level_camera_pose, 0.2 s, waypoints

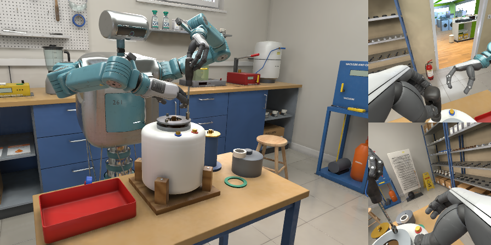R -33 153 836, 20 57 79, 97 0 -24, 46, tips 15 17 124, 22 78 125, 4 77 125. L 22 40 979, -43 84 -31, -60 -1 80, 21, tips 9 -32 123, 22 -67 126, 4 -69 126. Base. Camera 1243, 1 26 97, 100 -3 0
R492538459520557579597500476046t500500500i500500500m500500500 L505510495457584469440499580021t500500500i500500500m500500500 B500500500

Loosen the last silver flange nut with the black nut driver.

L506510494466584457422500562006t517453470i498536482m501525487
